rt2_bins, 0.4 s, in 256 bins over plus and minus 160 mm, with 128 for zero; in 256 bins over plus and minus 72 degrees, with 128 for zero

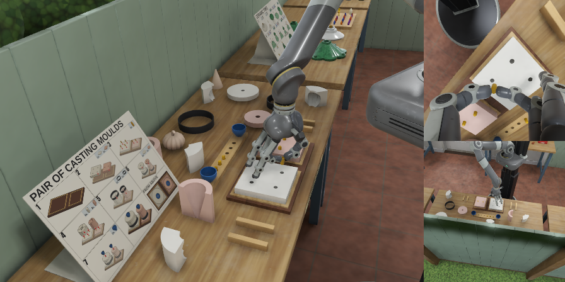R 412 149 919, 0 -1 -100, 30 95 -1, 7, tips 0 -17 157, 30 100 175, 0 13 159, -30 98 175. Base. Camera -278 832 1619, 71 -45 -54, -57 -82 -7

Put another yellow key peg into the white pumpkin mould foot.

0 104 169 103 128 128 160 255 128 128 128 128 128 128 128 128 128 128 128 128 128 128 128
